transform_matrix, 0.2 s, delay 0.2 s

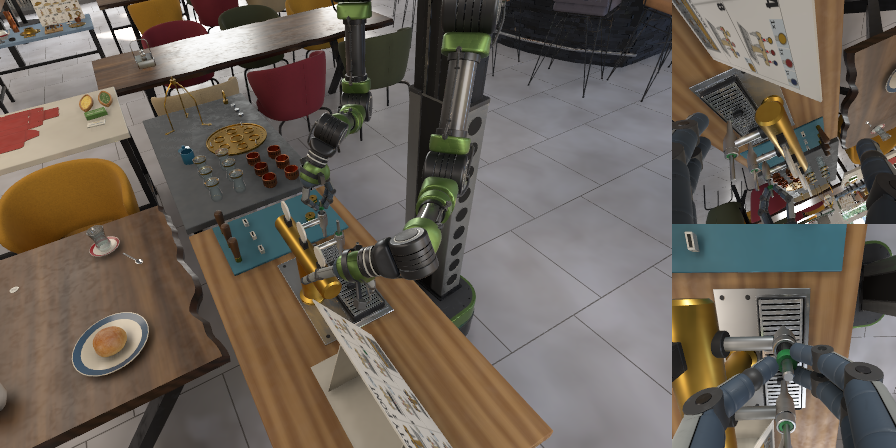R 421 22 228, -4 -1 -100, -100 4 4, 10, tips 0 -14 146, 12 14 147, -12 12 147. L 583 360 293, 7 -54 -84, 83 -44 35, 126, tips 0 75 146, 12 -74 147, -12 -74 147. Base. Camera 893 893 1003, -39 -65 -66, -82 57 -8
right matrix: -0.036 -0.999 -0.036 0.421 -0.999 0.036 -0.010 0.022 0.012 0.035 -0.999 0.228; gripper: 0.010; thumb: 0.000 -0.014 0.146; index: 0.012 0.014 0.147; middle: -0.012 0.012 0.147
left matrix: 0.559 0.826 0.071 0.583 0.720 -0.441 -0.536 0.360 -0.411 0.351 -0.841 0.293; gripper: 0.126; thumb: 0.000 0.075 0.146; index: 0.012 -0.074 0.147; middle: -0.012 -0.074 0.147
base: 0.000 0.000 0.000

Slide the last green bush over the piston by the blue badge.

right matrix: -0.036 -0.999 -0.034 0.422 -0.999 0.036 -0.009 0.022 0.011 0.033 -0.999 0.209; gripper: 0.000; thumb: 0.000 -0.007 0.144; index: 0.012 0.008 0.145; middle: -0.012 0.009 0.146
left matrix: 0.559 0.826 0.071 0.583 0.720 -0.442 -0.536 0.360 -0.411 0.351 -0.841 0.293; thumb: 0.000 0.075 0.145
